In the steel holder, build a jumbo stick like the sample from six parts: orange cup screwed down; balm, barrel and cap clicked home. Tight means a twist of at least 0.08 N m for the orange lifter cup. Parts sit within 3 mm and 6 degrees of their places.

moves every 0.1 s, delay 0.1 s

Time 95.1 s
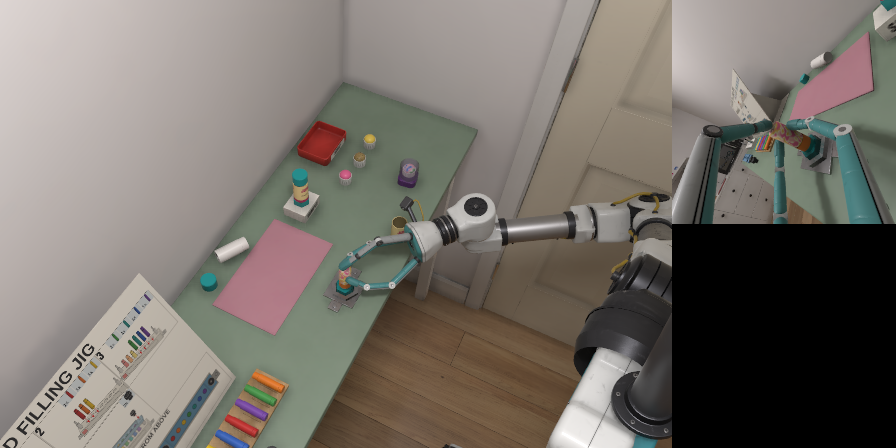C553 R505772420409515462514599506026t500474699i517501697m485501696e660757443

Rt500501500m518497494
hold
hold
R500502499
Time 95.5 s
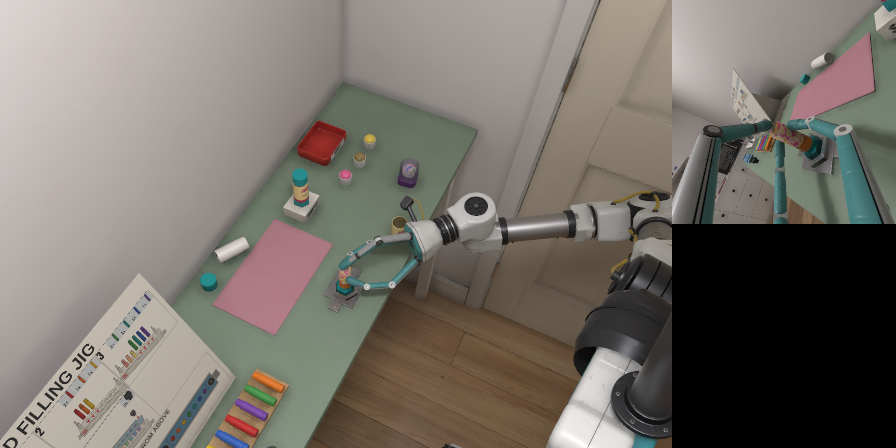C553 R505771420409515462514599506026t500474700i517502697m485501696e660757443

R500506499
R500509499
R500510498
R500510499
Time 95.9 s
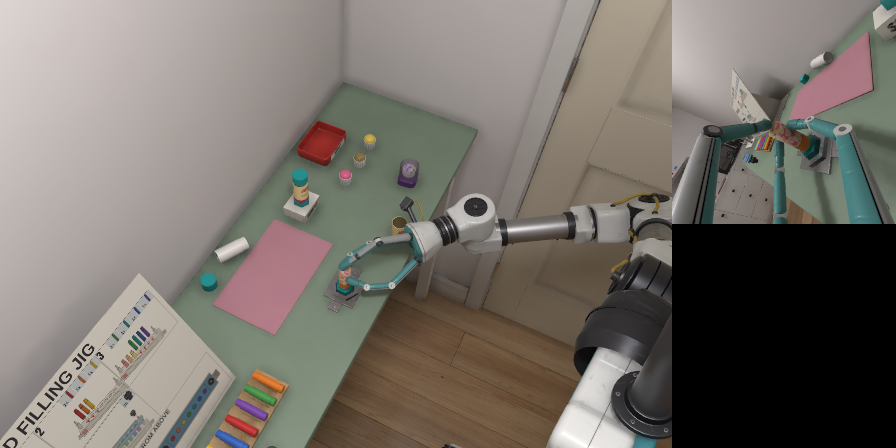C553 R505772420409515462514599506027t500472700i517500697m485499696e660758442

R500510499t500505499i482501495m517501495
R500509499t500507499i482503496m517503496
R500507499i483504496m517504496
R500504500i483505496
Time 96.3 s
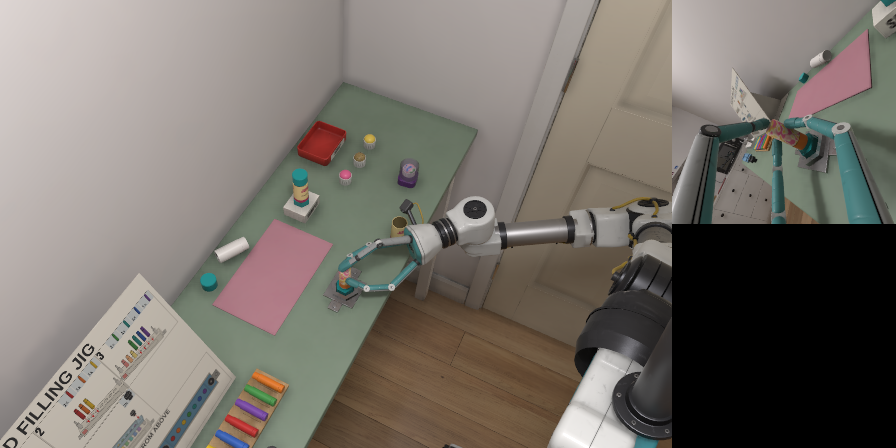C553 R505774420409514462513599506030t500469700i517497696m485496695e660760441

R500500500t500509498m516505496
R500496499
R500493499
R500494499
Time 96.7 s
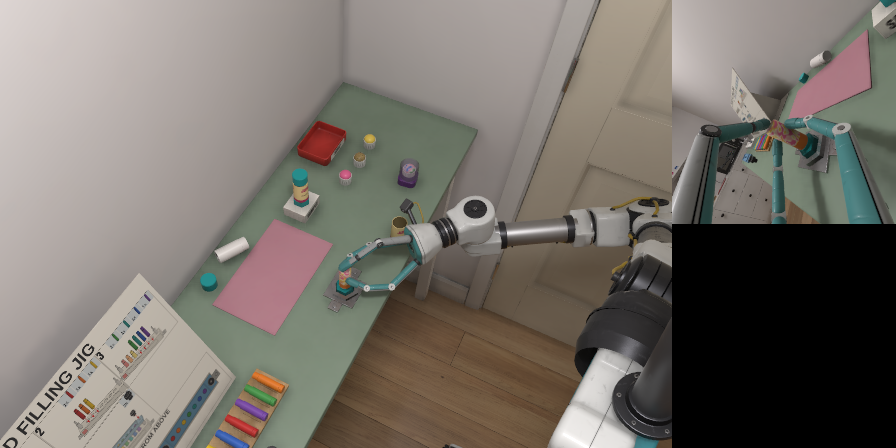C553 R505773420409515462513599506028t500471700i517498696m485498696e660759441

hold
Rt500503500i483499495m517499495
Rt500502500i483498495
hold
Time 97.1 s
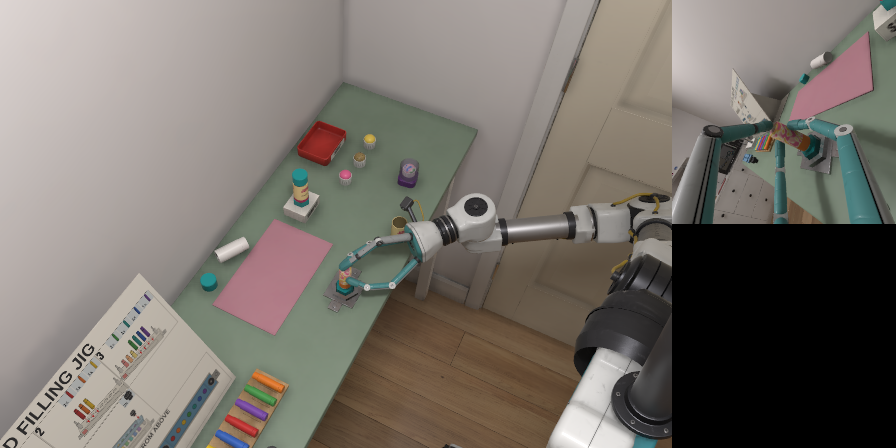C553 R505772420409515462514599506026t500474700i517502697m485501696e660758442

hold
Rt500501500i510506499m491505499
Rt500500501i509505498m492505498
Rt500499500i509505498m493504497
Rt500500499i507504500m491505500
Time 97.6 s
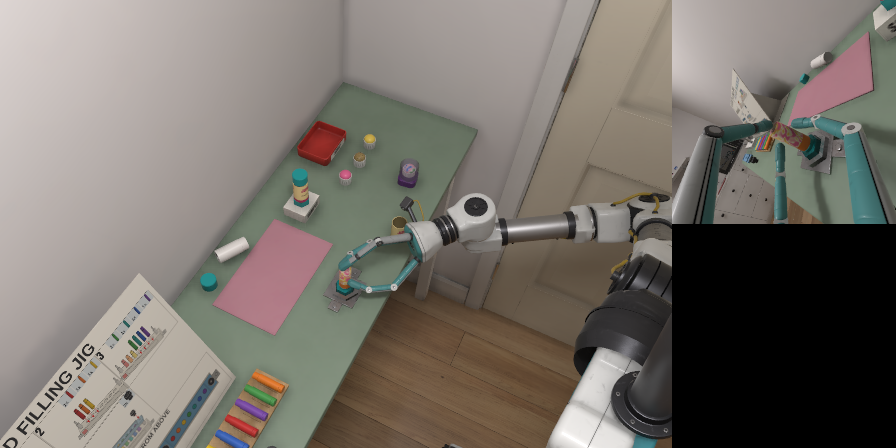C553 R505772420409515462514599506036t500474700i524507695m478506694e660758442

Ri502501502m495503502
Rt500501500i500500502m497501502
Ri498499501m501499501
hold
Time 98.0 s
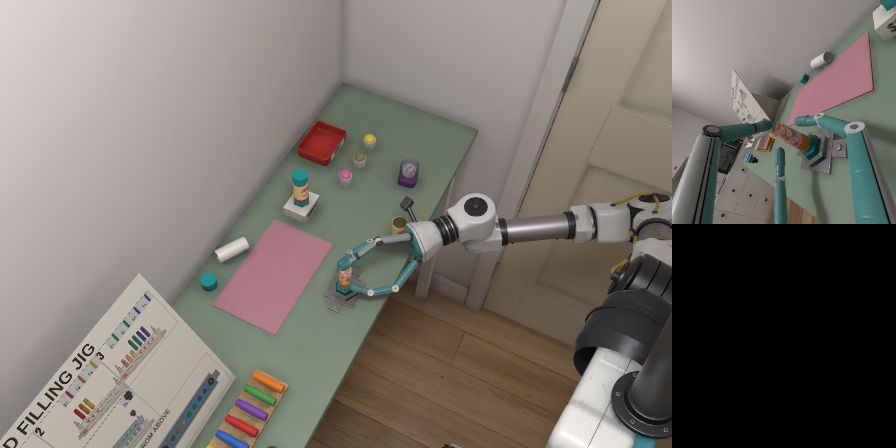C553 R505772420409515462514599506043t500473700i528508697m473508696e660758442

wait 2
R500482498t500497500i498506503m501507504
R498465499
R491448502502499497500e490462527
R483442505504498494500e479457533
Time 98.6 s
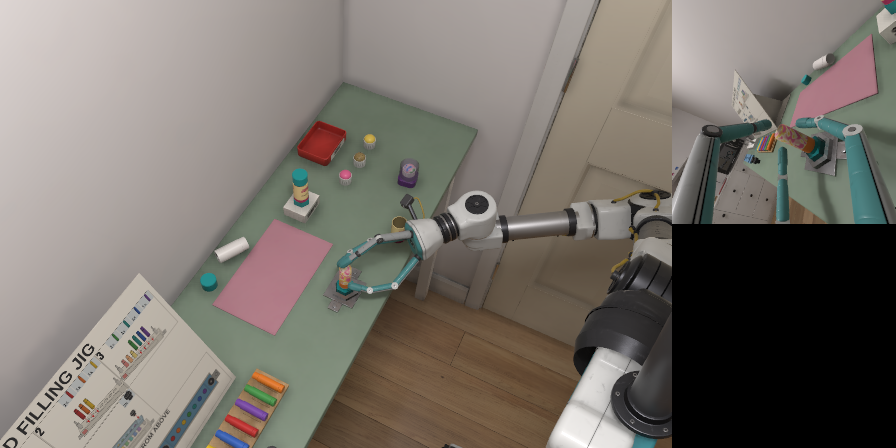C553 R505768420409515462514599506045t500471700i526513699m474514699e660755444

R473449510506498491500e465464533
R464463515508498489500e452481527
R457477518509497487500e440498521
R448487522510497485500e426505517
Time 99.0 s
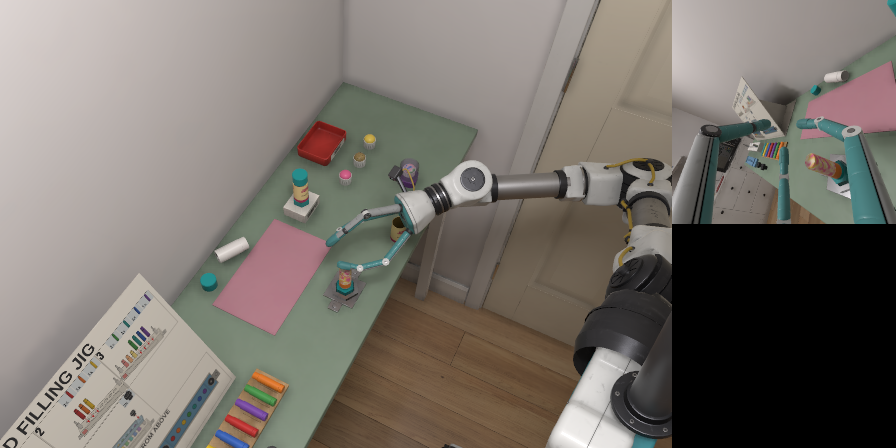C553 R498752423411524461521597512046t500471700i525514700m474515700e651743454

R438496526511496483500e413502515
R431505528511496482500
R428513529512496482500
R429521527512496482500
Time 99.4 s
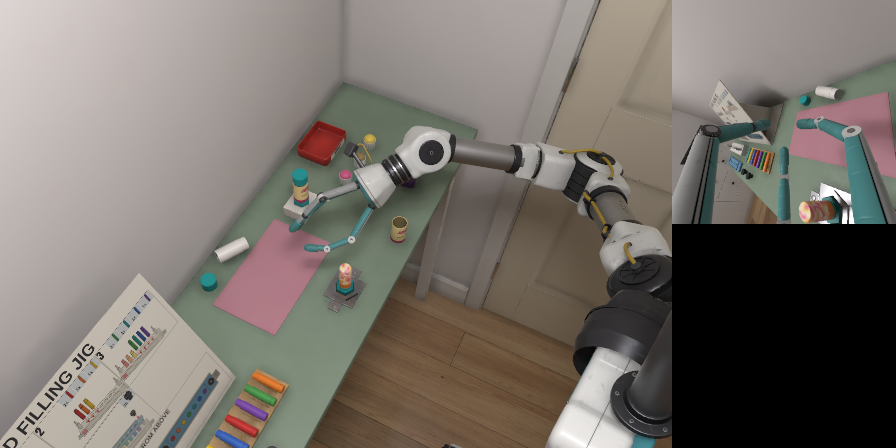C553 R480752431419543461536590524046t500471700i525514700m475515700e624744459

R432529526512495483500
R441534522511496485500
R452536518509497487500
R467533512507498490500
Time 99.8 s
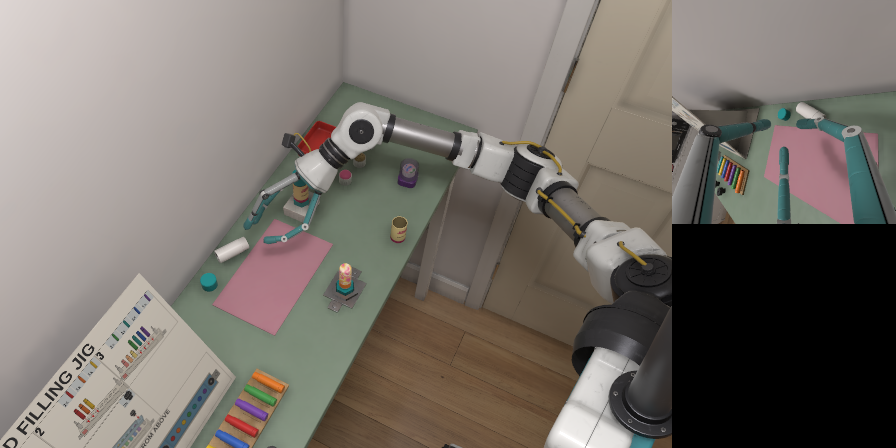C553 R458762440431562462550578537046t500471700i525514700m475515700e593739458

R478527508505499493500
R487520505503499496500
hold
hold
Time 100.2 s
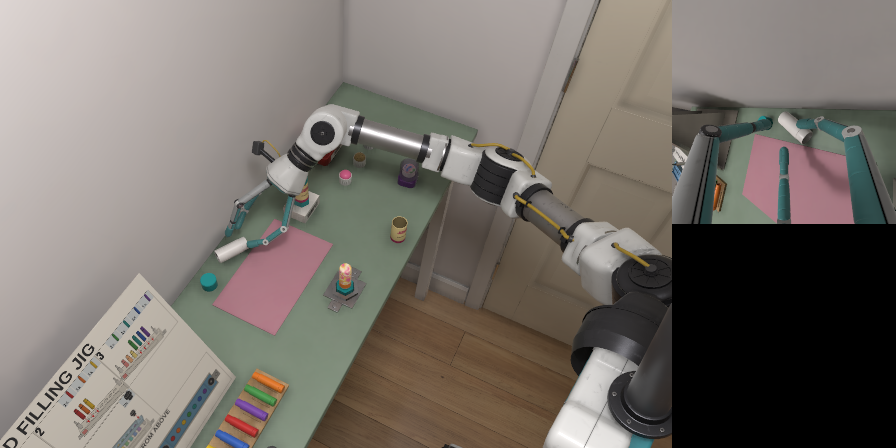C553 R449772444439570465556571543046t500471700i525514700m475515700e580737453

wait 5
R501499499
hold
hold
R498506497i501501500
